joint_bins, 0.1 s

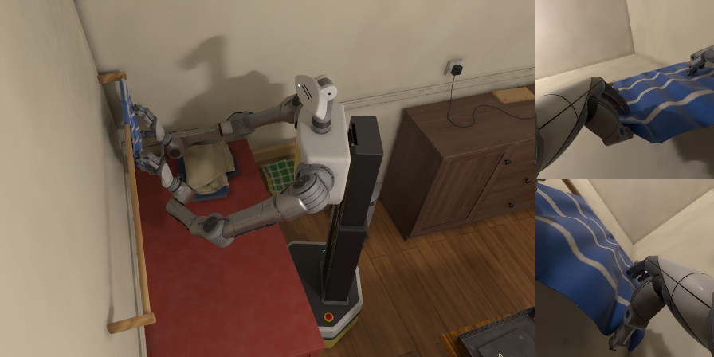R joints 44 29 -30 47 -129 -66 171, 838 -251 1127, 95 3 32, -32 -1 95, 104, tips 8 -18 129, 25 122 130, 7 123 130, -11 121 126. L joints 56 13 -72 50 -93 -83 139, 760 -45 1099, 96 -8 27, 27 -2 -96, 30, tips 15 -30 133, 25 -75 135, 7 -77 135, -12 -86 131. Torso joints 765. Base. Camera 202 1149 2328, 2 -67 -74, -100 -4 0

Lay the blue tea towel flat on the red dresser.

128 128 128 128 128 128 128 254 128 128 128 128 128 129 128 127 129 128 126 129 128 128 128 128 128 128 128 104 127 130 128 128 125 128 128 125 128 128 125 128 128 128 128 128
